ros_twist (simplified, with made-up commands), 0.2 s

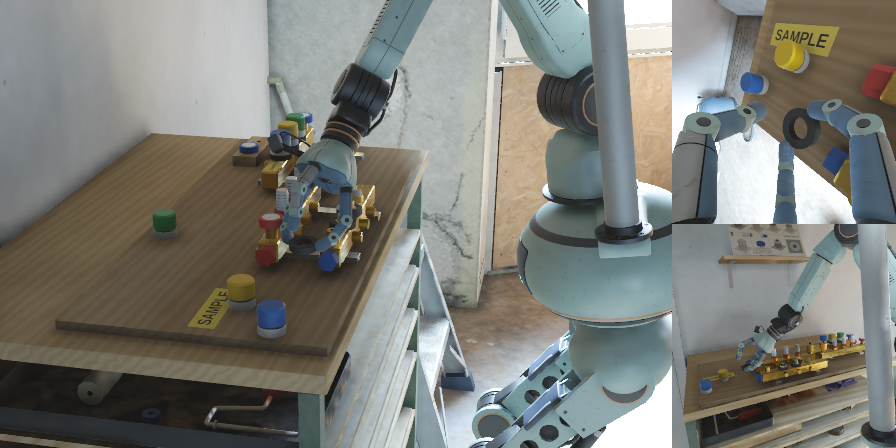R 366 408 106, 22 71 -67, -19 -65 -74, 48, tips 0 -28 147, 28 19 148, -28 19 149. Base. Camera 3 1830 700, 20 -91 -37, -98 -21 0

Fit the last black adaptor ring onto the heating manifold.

twist: {linear: {x: -0.027, y: -0.232, z: 0.051}, angular: {x: 0.01, y: -0.01, z: -0.04}}
gripper: {position: 0.032}
thumb: {thumb_x: 0.000, thumb_y: 0.000, thumb_z: 0.000}
index: {index_x: -0.009, index_y: -0.004, index_z: -0.005}
middle: {middle_x: 0.008, middle_y: -0.009, middle_z: -0.005}
cmd_vel: {linear: {x: 0.000, y: 0.000}, angular: {z: 0.00}}
